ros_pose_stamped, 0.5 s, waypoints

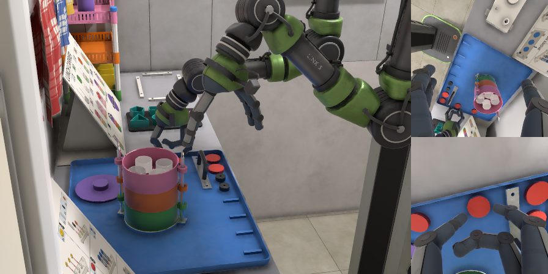R 480 -213 43, -3 1 -100, -99 14 3, 15, tips 0 -28 145, 12 30 147, -12 -22 98. L 441 199 306, 0 0 -100, 93 37 0, 126, tips 0 79 143, 12 -78 144, -12 -79 144. Base. Camera 660 1103 761, -18 -87 -45, -98 19 2
right_pose: {position: {x: 0.4799, y: -0.2130, z: 0.0427}, orientation: {x: 0.656, y: -0.755, z: -0.013, w: 0.009}}
right_gripper: {position: 0.0153}
right_thumb: {thumb_x: 0.0000, thumb_y: -0.0284, thumb_z: 0.1452}
right_index: {index_x: 0.0115, index_y: 0.0300, index_z: 0.1469}
right_middle: {middle_x: -0.0115, middle_y: -0.0221, middle_z: 0.0977}
left_pose: {position: {x: 0.4407, y: 0.1988, z: 0.3062}, orientation: {x: 0.560, y: 0.828, z: 0.000, w: 0.000}}
left_gripper: {position: 0.1261}
left_thumb: {thumb_x: 0.0000, thumb_y: 0.0793, thumb_z: 0.1432}
left_index: {index_x: 0.0115, index_y: -0.0781, index_z: 0.1441}
left_middle: {middle_x: -0.0115, middle_y: -0.0788, middle_z: 0.1444}
base: {forward: 0.0000, left: 0.0000, turn_left: 0.000}

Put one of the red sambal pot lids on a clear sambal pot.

right_pose: {position: {x: 0.4803, y: -0.2122, z: 0.0422}, orientation: {x: 0.656, y: -0.755, z: -0.013, w: 0.009}}
right_gripper: {position: 0.0203}
right_thumb: {thumb_x: 0.0000, thumb_y: -0.0324, thumb_z: 0.1462}
right_index: {index_x: 0.0115, index_y: 0.0330, index_z: 0.1469}
right_middle: {middle_x: -0.0115, middle_y: -0.0222, middle_z: 0.0980}
left_pose: {position: {x: 0.4406, y: 0.1988, z: 0.3062}, orientation: {x: 0.560, y: 0.828, z: 0.000, w: 0.000}}
left_thumb: {thumb_x: 0.0000, thumb_y: 0.0796, thumb_z: 0.1431}
left_index: {index_x: 0.0115, index_y: -0.0790, index_z: 0.1442}
left_middle: {middle_x: -0.0115, middle_y: -0.0790, middle_z: 0.1442}
base: {forward: 0.0001, left: 0.0000, turn_left: 0.000}
